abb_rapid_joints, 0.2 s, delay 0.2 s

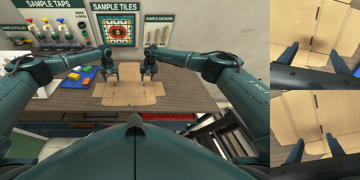R joints 84 14 -97 58 -93 77 -136, 587 -86 866, 5 0 -100, -3 100 0, 55. L joints 82 24 -94 62 87 -80 40, 581 165 864, 0 0 -100, -2 100 0, 78. Torso joints 390. Base. Head 0 50. Camera 106 0 1313, 64 0 -77, 0 -100 0
T_ROB_R: MoveAbsJ [83.7,13.6,-97.1,58.3,-92.8,77.2,-136.2], vmax, fine, tool0;
T_ROB_R: g_MoveTo 54.8;
T_ROB_L: MoveAbsJ [82.2,23.8,-94.0,62.4,86.8,-80.3,40.5], vmax, fine, tool0;
T_ROB_L: g_MoveTo 78.0;
Set_torso [389.8];
Set_base [0.0,0.0,0.0];
Set_head [0.0,49.9];

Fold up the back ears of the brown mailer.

T_ROB_R: MoveAbsJ [79.0,11.0,-98.7,54.0,-95.6,71.6,-136.9], vmax, fine, tool0;
T_ROB_L: MoveAbsJ [78.1,21.8,-96.2,57.6,85.9,-74.9,38.5], vmax, fine, tool0;
T_ROB_L: g_MoveTo 54.5;
Set_base [-0.1,0.1,0.0];
